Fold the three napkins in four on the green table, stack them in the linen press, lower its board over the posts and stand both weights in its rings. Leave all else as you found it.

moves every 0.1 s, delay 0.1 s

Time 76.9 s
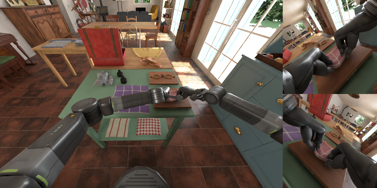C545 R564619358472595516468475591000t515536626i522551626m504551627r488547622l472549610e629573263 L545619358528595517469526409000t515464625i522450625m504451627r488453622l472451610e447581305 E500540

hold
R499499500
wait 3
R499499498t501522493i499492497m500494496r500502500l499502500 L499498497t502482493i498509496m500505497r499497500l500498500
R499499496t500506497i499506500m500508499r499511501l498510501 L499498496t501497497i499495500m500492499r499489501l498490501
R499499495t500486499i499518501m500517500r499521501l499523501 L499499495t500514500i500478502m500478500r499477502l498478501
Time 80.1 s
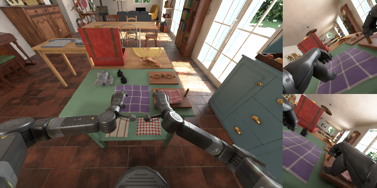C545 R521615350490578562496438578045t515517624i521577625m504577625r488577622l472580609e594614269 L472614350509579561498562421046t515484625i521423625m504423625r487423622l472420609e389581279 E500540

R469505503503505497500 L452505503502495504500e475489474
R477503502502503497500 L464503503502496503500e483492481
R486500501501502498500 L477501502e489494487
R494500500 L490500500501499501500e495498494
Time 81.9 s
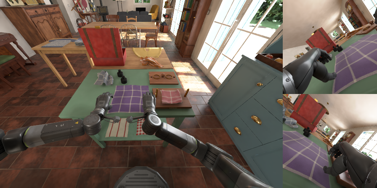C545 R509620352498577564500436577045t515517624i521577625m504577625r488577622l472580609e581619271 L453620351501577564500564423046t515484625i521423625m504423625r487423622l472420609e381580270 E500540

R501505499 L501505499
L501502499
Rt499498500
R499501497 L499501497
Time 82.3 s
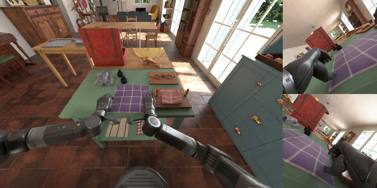C545 R509623352498576564500436576043t515518624i521577625m504577625r488577622l472580609e581620270 L452623351501577564500564423044t515481624i521423625m504423625r487423622l472420609e382581270 E500540

R497501493 L496500493
R493500486e496503497 L493500486t500504500
R489500480t500496501e494504496 L490500479
R487500477t500495501 L488500477t500505500
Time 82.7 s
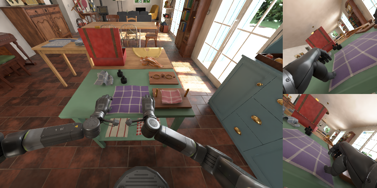C545 R507623349498577564500436577042t514520624i521577625m504577625r488577622l472580609e580620269 L451623348501577564500564423043t515481624i521423625m504423625r487423622l472420609e380580267 E500540

R488500478t501494501 L488500478t499506500
R491500483 L491500483
R495500488t501493500 L495500489
R498500494 L498500495t499506501
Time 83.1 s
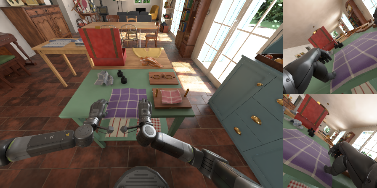C545 R502623340498576565500435576043t515519624i521577625m504577625r488577622l472580609e577623267 L446623340502577564500564423044t516482624i521423625m504423625r487423622l472420609e375578260 E500540

Rt500493500
R500497500 L500497499t499506501
R500493499t500493501 L500493499e499495501
R501487496501500500500 L501487496501500500500t499506500e498493500
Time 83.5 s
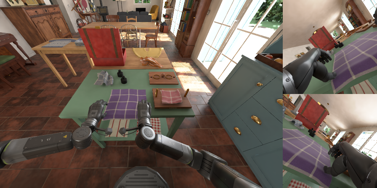C545 R502623339498577564500436577045t515517624i521577625m504577625r488577622l472580609e576623266 L445623339502577564500564423045t515483625i521423625m504423625r487423622l472420609e375577260 E500540

R502483491504500500500t501500500 L501482491503500500500t500501500
R502487480509500500500t500504500 L501487480509500500500t500497500
R501496470514500500500t500505500e509506483 L501496469514500500500t500496500
R500504464518500500500e511507478 L502504464518500500500t500496500
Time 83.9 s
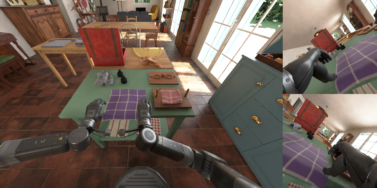C545 R502617335498573569500431573048t515513625i521577625m504577625r488577622l472580609e577624265 L445617335501573568500568427050t515487625i521423625m504423625r487423622l472420609e374576257 E500540

R501510465520500500500e511506477 L501509465520499500500
R501520473519500500500e509505479 L501520473520500500500
R500530483518500500500e505504485 L502530482519500500500
R500534494516500500500e500503493 L502534494516500501500
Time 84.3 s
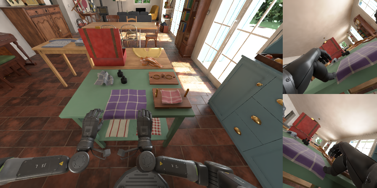C545 R502621323499552585500415552045t515516625i521577625m504577625r488577622l472580609e581627256 L445621322501552585500585448046t515483625i521423625m504423625r487423622l472420609e375584253 E500540

R500531503513500500500 L502532503512500501500
R501523512508500500500 L501523512507500500500
R501513518504500500500 L501513518504500500500
R501503518 L501503519
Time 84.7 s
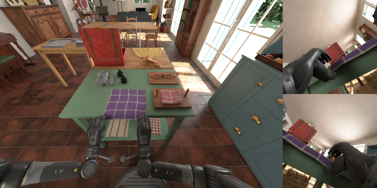C545 R502633323499535594499406535045t515516625i521577625m504577625r488577622l472580609e580627255 L446633322501536593500593464046t515483625i521423625m504423625r487423622l472420609e382595255 E500540

R501496514 L501496514
R501490507 L500490507e498493504
R501487501 L500486500e495491502
R501484498 L501484498
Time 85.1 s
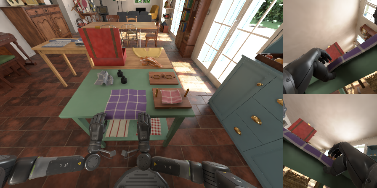C545 R502632328499534594499406534045t515516625i521577625m504577625r488577622l472580609e579627257 L445632328501534594500594466046t515483625i521423625m504423625r487423622l472420609e383595257 E500540

R501484498 L501484498
R501486499 L501486499
R502490499 L501490499
hold
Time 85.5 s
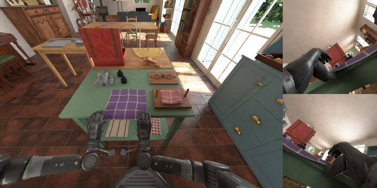C545 R502626328499534594499406534045t515516625i521577625m504577625r488577622l472580609e580626258 L445626327501534594500594466046t515483625i521423625m504423625r487423622l472420609e380592257 E500540

R501498500 L501497500
hold
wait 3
L501500500
L501500501
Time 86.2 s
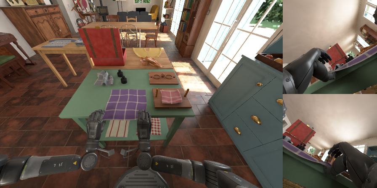C545 R502625328499534594499406534045t515516625i521577625m504577625r488577622l472580609e581626258 L445625327501534594500594466046t515483625i521423625m504423625r487423622l472420609e380591257 E500540

hold
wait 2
R501500500t500505500i500495500m500495500r500495500l500494500 L501500499t500494500i500505500m500505500r500506500l500506500
hold
R501501499t500506499i500495500m500495500r500495500l500494500 L501501499i500505500m500505500l500506500
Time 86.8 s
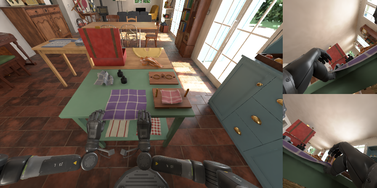C545 R502625328499534594499406534044t515517625i521576625m504576625r488577622l472578609e581626258 L445625327501534594500594466044t515482625i521424625m504424625r487424622l472421609e380591257 E500540

Rt500506499i500495500m500495500r500494500l500494500 L501501499t500495500i500505500m500505500r500506500l500505500
R501501499t500505500i500495500m500495500r500494500l500494500 Lt500495499i500505500m500505500r500506500l500506500
R501501499i500495500m500495500r500494500l501495500 L501500499t500494500i500505500m500505500r500506500l500505500
R501501498t500503500i500495500m500495500r500494500l501495500 L501500499t500495500i500505500m500505500r500506500l501505500
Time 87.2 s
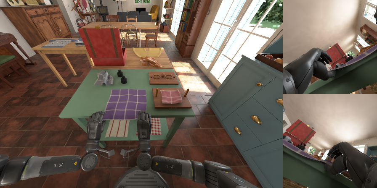C545 R502625327499534594499406534029t515525624i521569625m504569625r488569622l472570609e580626258 L445626327501534594500594466030t515475625i521431625m504431625r487432622l472429609e380591257 E500540

R501501498t500505500i500495500m500495500r500494500l500495500 L501501498t500496500i500505500m500505500r500506500l501505500
R501501499t500505500i500495500m500495500r500494500l500496500 Lt500495500i500505500m500505500r500506500l500505500
R501501499t500505500i500495500m500495500r500494500l500496500 L501500499t500495500i500505500m500505500r500506500l500505500
R501501499t500505500i500495500m500495500r500494500l500495500 L501500499t500495500i500505500m500505500r500506500l500505500
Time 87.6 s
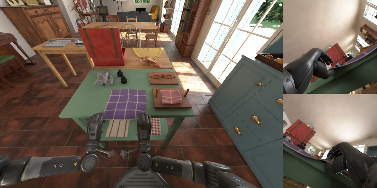C545 R502626327499534594499406534018t515529625i521563625m504563625r488562622l472564609e580626257 L445626326501534594500594466018t515470625i521437625m504437625r487439622l473436609e380592256 E500540

R501501499t500505500i500495500m500495500r500494500 L501501499t500495500i500505500m500505500r500506500l500505500
R501501499t500505500i500495500m500495500r500494500l500495500 L501502499t500494500i500505500m500505500r500506500l500505500
R501502499t500505500i500494500m500495500r500494500l500495500 L501502499t500495500i500506500m500505500r500506499l500505500
R501502499t500507500i500493500m500494500r500494500l500495500 L501502499t500494500i500506500m500505500r500506499l500505500
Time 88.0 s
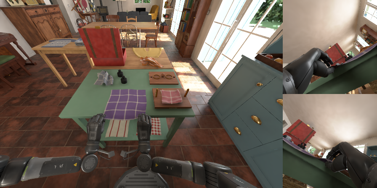C545 R502627326499534594499406534008t515534625i521558626m504556626r488553622l472558609e580627257 L445627326501534594500594466004t515463625i521444626m504444626r487447622l472443609e381592256 E500540

R501502499t500507499i500493499m500494499r500494499l500495500 L501502499t500494500i500506500m500506500r500505500l500505500
Rt500507499i500493498m500494499l500495500 Lt500494500i500506499m500506500l500505500
R501499500499500501500t500508499i500494498m500494499l500495500 L501499500499500500500t500493499i500507498m500506500l500505500
R501493504496500501500t500507498m500498499e502497505 L501492504496500500500t500492497m500502499
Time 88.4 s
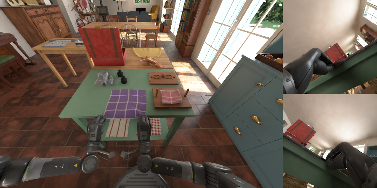C545 R502628326499534594499406534000t515538625i521552626m504552626r487547621l472552609e580627256 L445628326501534594500594466000t515460626i521447627m504449626r487453622l472448609e381593256 E500540

R501486508492500500500t501515495i499492497m501496498 L500484508493500500500t501485495i499510497m501503498
R501481510491500500500t502521492i498489496m501494497 L500481510491500500500t501479492i498513495m501504497
R501482509491499500500t502520492i498489496m501494497 L501482509491500500500t502478492i498514495
R501488506494499500500 L501487505494501500500t502478492
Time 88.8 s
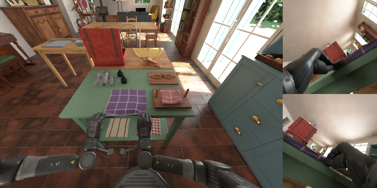C545 R502623329498544590500410544000t515541625i521549625m504551626r487547621l472549609e581625259 L445623329501544590500590456000t514459625i521448626m504451625r487453622l472452609e377587256 E500540

R501495502
L501499500m500505497
hold
hold
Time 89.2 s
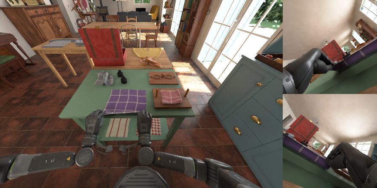C545 R502621330498547588499412547000t515541625i520549625m504551626r487547621l472549609e581625259 L445621329502547588500588453000t512456625i521449626m504449626r487453622l472452609e377585255 E500540

hold
hold
R502497503497500500500 L501496503498500500500
R502493506494501500500 L501492507494500500500
R501486512489501500500 L501485513489499501500
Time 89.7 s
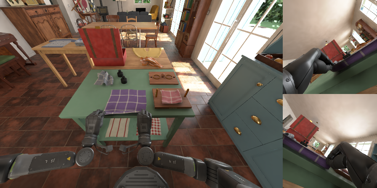C545 R502620330498549587499413549000t515541625i520549625m504551626r487547621l472549609e581625260 L446620330502549587500587451000t512456625i521449626m504449626r487453622l472452609e376584256 E500540

R501482516485501500500 L502480517485500501500
R501479519483500500500e489494520 L503478520482500500500e494476509
R501479521482500500500e486491525 L503477522481500500500e496475512
R502481523481501500500e483489527 L503479525481501500500e499477514
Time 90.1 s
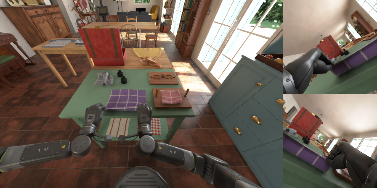C545 R502615336499564576500424564000t515541625i520549625m504551626r487547621l472549609e578624265 L446614336501564577499577436000t512456625i521449626m504449626r487453622l472452609e375578258 E500540

R502482525481501501500 L502481527481501500500
R501484528481501501500 L502483529481501500500
R502486530481501500500 L502485531480501500500
R502488530481500500500 L503487532480501500500
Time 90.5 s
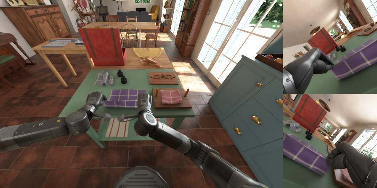C545 R502608346499583556501444583000t515541625i520549625m504551626r487547621l472549609e570619276 L447607346502582557498557418000t512455625i521449626m503448626r487453622l472452609e375569264 E500540

R503489531481500501500 L503489532481500500500
R503495530481501501500e483476527 L503495532481500501500
R502501531481501501500e485475525 L502502532481501501500e519485530
R502507531481501501500e491471525 L502507532481501500500
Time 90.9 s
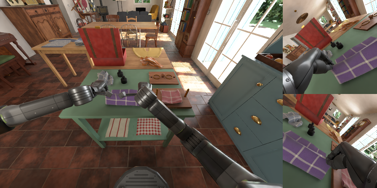C545 R503606358499595531502469595000t515541625i520549625m504551626r487547621l472549609e562610287 L448604359502595532497532405000t512455624i521448626m503448626r487453622l472452609e381563276 E500540

R502510530482501501500e492471524 L502511532481501500500
R503512530483501501500e489473520 L503514532482501500500
R503515530484501501500 L502517531484501501500
R502517528487501501500 L502519529487500501500
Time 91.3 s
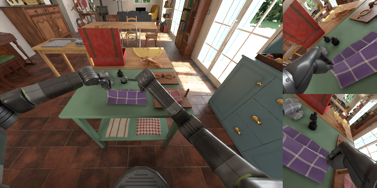C545 R504610369499600504504496600000t515541625i520549625m504551626r487547621l472549609e557598296 L448609372502600505495505400000t512455624i521448626m503448626r487453622l472452609e391559288 E500540

R502521526490501500500e491474514 L502522528489500501500
R502523525492500500500e495470515 L501524526491500501500
R503521524493501501500e492469514 L501522524493500501500
R502516518495501501500e488475510 L501517519495500500500
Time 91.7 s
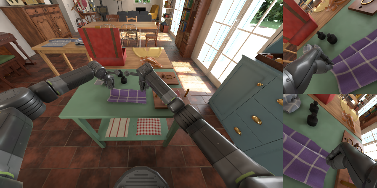C545 R504619380498599487504513599000t515541625i520549625m504551626r487547621l472549609e553587302 L449618383501599487495487401000t512455624i521448626m503448627r487453622l472452609e405561298 E500540

R502510511497501500500e489482506 L501511512497500500500t505483493
R502504504499500500500 L500505504
L500500500
L500498499
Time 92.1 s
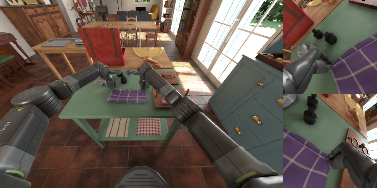C545 R504624385497598481505519598000t515541625i520549625m504551626r487547621l472549609e549580305 L449624389501598481494481402000t512455624i521448626m503448627r487453622l472452609e414564302 E500540

hold
hold
hold
L501498498
R501498498
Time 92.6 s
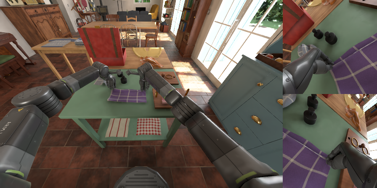C545 R504624386497598481505519598000t515541625i520549625m504551626r487547621l472549609e549580305 L449624389501598482494482402000t512455624i521448626m503448627r487453622l472452609e414564302 E500540

hold
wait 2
Rt502515494i500493497m500496497r500503501l500502501 Lt504489496i499507497m501503498r499495501l499495501
Rt501499498i501507501m500508499r499512502l498512502 Lt503516503i501483503m500480503r498474505l495478503
Rt500482500i501521501m500519500r499521501l499523501 Lt503545502i501458501m500456501r499455504l497456498
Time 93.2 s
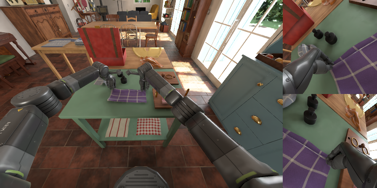C545 R504624385497598481505519598000t515542624i520549625m504552626r487547621l472549609e549580305 L449624389501598482495482402000t512455624i521448626m504447627r487453622l472451609e414564302 E500540

Rt501477501i501523500m501523500r500523500l500524500 Lt504554500i500453499m500454499r500453500l500455494
Rt500477501i500517500 Lt501543496r502469497
Rt500488500i500511499m500509499r501509499l502508499 Li499481496m501484497r502486497l502487495
Rr500506499l501505499 Lr501490497l503493496
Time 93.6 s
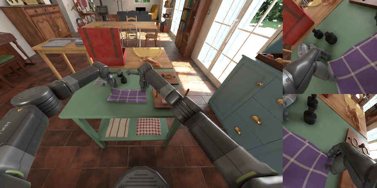C545 R504624385497598481505519598035t515522625i522571626m504573626r487571622l471574610e549580305 L449624389501598482495482402087t515504625i521403627m504401627r486403625l469403606e414564302 E500540

Rm500502500 Lm500496499l502495497
Rr500503500
hold
hold
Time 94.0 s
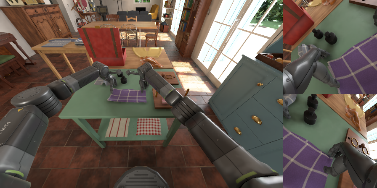C545 R504624385497598481505519598045t515517624i522577625m504577625r487577622l472579609e549580305 L449624389501598482495482402096t515512623i521396625m504394626r487393622l472397603e414564302 E500540

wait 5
R501498499 L501498498
R501496499 L501496498
R501494499e502494502 L500494499
R501492500501499500500e504492503 L500491501500499500500
R502488501503497500500e507492503 L501487502501498500500
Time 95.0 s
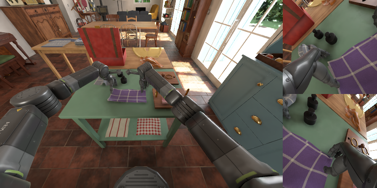C545 R504623385497598481505519598045t515517624i522577625m504577625r487577622l472579609e550579305 L449623389500598482494482402096t515512623i521396625m504394626r487393622l472397603e413563302 E500540

R501482501505496500500e511492503 L503482503503499500500
R501479497508496501500e520499501 L504482501504502500500
R501482487511497502500 L506486497503508499500
R502486478514497502500 L509490494502514499500
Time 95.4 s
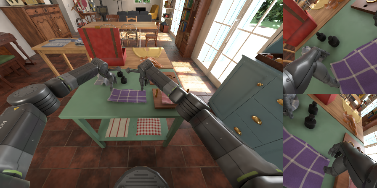C545 R504617386498599488500512599045t515517624i522577625m504577625r487577622l472579609e555577306 L449617390501599485495485401096t515512623i521396625m504394626r487393622l472397603e413561302 E500540

R502489471516497503500 L511494491502517499500
R502490467518498504500 L512497489502519500500
R501491466518498504500 L511497489502520500500
R501491466518498504500e525526481 L511496490501520499500
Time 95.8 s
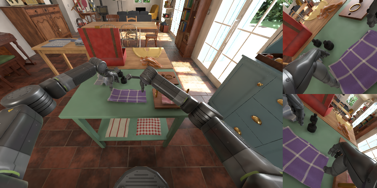C545 R505612375493599514497485599045t515517624i522577625m504577625r487577622l472579609e574590299 L454615387498599488469488406096t515512623i521396625m504394626r487393622l472397603e409562300 E500540

R501491467518498504500 L511497490501520499500
R502493465517498503500 L511498489501520499500
R502496463517497503500 L511497489502520499500
R502500459516496503500 L511496489502519499500
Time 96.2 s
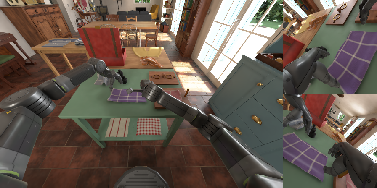C545 R505608362488591539495460592045t515517624i522577625m504577625r487577622l472579609e584600290 L458614383496600491443490419096t515512623i521396625m504394626r487393622l472397603e408564300 E500540

R503504457515496503500e522519473 L511497489501519499500e502500501
R503506455514496503500e522518471 L511497489501520499500
R503507454514496503500e521518468 L511497490502520499500
R503507454514495502500e519518466 L512498490502519499500
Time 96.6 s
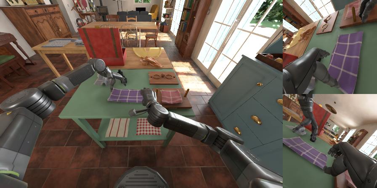C545 R505610345481580557492441581045t515517624i522577625m504577625r487577622l472579609e592608278 L462613379495600494422493438096t515512623i521396625m504394626r487393622l472397603e409564300 E500540

R503508454515495502500e519516465 L512500490501520499500
R503508455515496503500e518514465 L512502491501520499500
R503507457514496503500 L513505493501520498500
R503505463512496502500 L513509494501520497500
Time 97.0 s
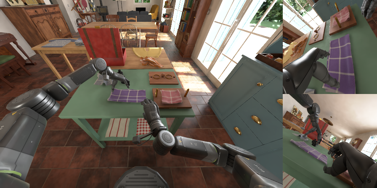C545 R506612329475568569490427568045t515517624i522577625m504577625r487577622l472579609e598613267 L466613376496600497409495459096t515512623i521396625m504394626r487393622l472397603e411566301 E500540

R502503474508497501500 L514511496500519497500
R501501485505499501500 L513511496500519497500
L513510496501519497500
L511509496501516498500
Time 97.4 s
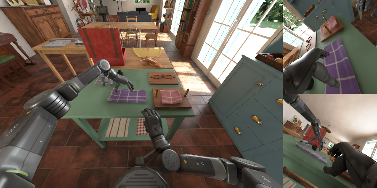C545 R507614318471558576489419558045t515517624i522577625m504577625r487577622l472579609e602615258 L472618375500600499401499486096t515512623i521396625m504394626r487393622l472397603e419569304 E500540

L508506497501511499500
R500499499 L504502498500506499500
hold
hold
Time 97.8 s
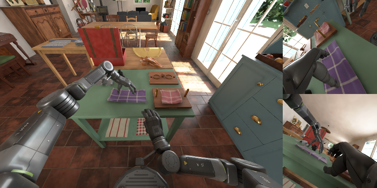C545 R507614317471557577490419557045t515517624i522577625m504577625r487577622l472579609e602616257 L475621374502600499400502504096t515512623i521396625m504394626r487393622l472397603e426570306 E500540

hold
L500499499
hold
R499499500 L499499499
hold
L499499500
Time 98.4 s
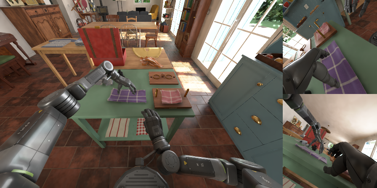C545 R506614318471558576490419557045t515517624i522577625m504577625r487577622l472579609e602616257 L475621374502600499400502503096t515512623i521396625m504394626r487393622l472397603e426570306 E500540

hold
hold
hold
L500500499
L501504502501500500500
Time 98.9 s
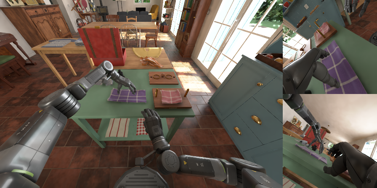C545 R506614318471558576490419557045t515517624i522577625m504577625r487577622l472579609e602616257 L475621374502600499400502503096t515512623i521396625m504394626r487393622l472397603e426570306 E500540

L502509504
L502513504
L502514503
L501510502501500501500
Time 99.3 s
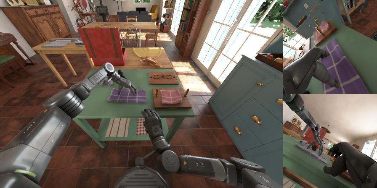C545 R506614318471558576490419557045t515517624i522577625m504577625r487577622l472579609e602616257 L476626376502600500400502503096t515512623i521396625m504394626r487393622l472397603e431572307 E500540

L500505500
hold
L499501499
L499501499500497500500
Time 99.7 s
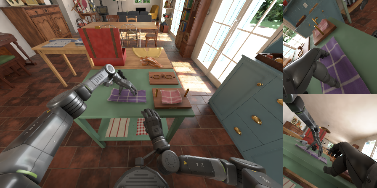C545 R506614318471557576490419557045t515517624i522577625m504577625r487577622l472579609e602616258 L476628376502600501400502504096t515512623i521396625m504393625r487393622l472397603e432572307 E500540

L499501499500494500500
L497501498500489501500m500501500
L497501497500484501500
L497501496500481500500t501500500e469504489
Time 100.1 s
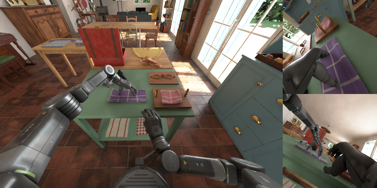C545 R506614318471558576490419557045t515517624i522577625m504577625r487577622l472579609e601616258 L476628376501600501400501493096t514512623i521396625m504392625r487393622l472397603e427573306 E500540

L498501496500480500500t502500500e472501490
L500501495500480500500
L502501494500479500500m499502501
L503501493500479500500
